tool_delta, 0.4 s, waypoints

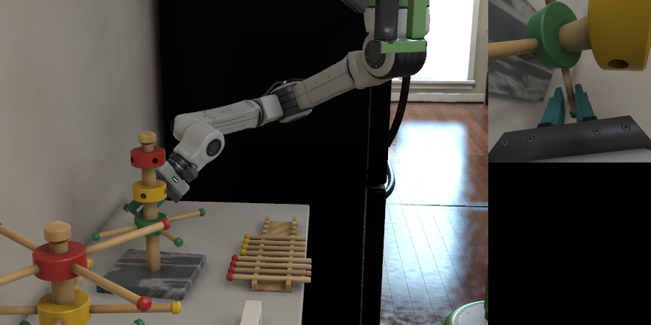R -246 541 1482, -67 62 -42, -52 -79 -33, 22. Base. Camera 671, 0 28 96, 100 1 0

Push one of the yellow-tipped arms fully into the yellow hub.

R502495466500500500500 B500500500
